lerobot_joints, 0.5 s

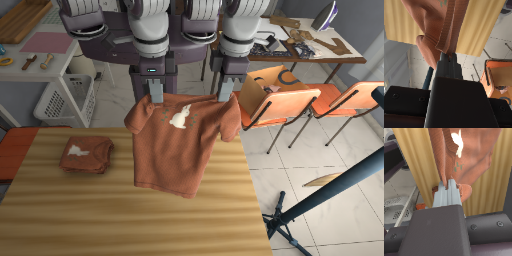R joints -37 18 16 97 0 47 -53, 380 53 1184, 3 2 -100, 100 0 3, 3. L joints 6 -1 28 108 1 43 -96, 382 221 1190, 4 0 -100, -100 -1 -4, 2. Torso joints 872. Base. Camera 759 87 1528, -62 11 -78, 7 99 8
{"right_j1.pos": -36.8, "right_j2.pos": 18.2, "right_j3.pos": 15.9, "right_j4.pos": 96.8, "right_j5.pos": 0.3, "right_j6.pos": 47.1, "right_j7.pos": -53.4, "right_grip.pos": 4, "left_j1.pos": 5.9, "left_j2.pos": -0.7, "left_j3.pos": 27.5, "left_j4.pos": 108.3, "left_j5.pos": 0.6, "left_j6.pos": 42.7, "left_j7.pos": -95.9, "left_grip.pos": 3, "t1.pos": 872.2, "forward.pos": 0.0, "left.pos": 0.0, "turn_left.pos": 0.0}

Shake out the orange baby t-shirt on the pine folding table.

{"right_j1.pos": -31.7, "right_j2.pos": 34.2, "right_j3.pos": 16.6, "right_j4.pos": 84.2, "right_j5.pos": 0.4, "right_j6.pos": 44.6, "right_j7.pos": -58.5, "right_grip.pos": 2, "left_j1.pos": 4.9, "left_j2.pos": 17.7, "left_j3.pos": 29.4, "left_j4.pos": 94.3, "left_j5.pos": -0.1, "left_j6.pos": 37.9, "left_j7.pos": -94.5, "left_grip.pos": 0, "t1.pos": 872.1, "forward.pos": 0.2, "left.pos": 0.1, "turn_left.pos": 0.0}
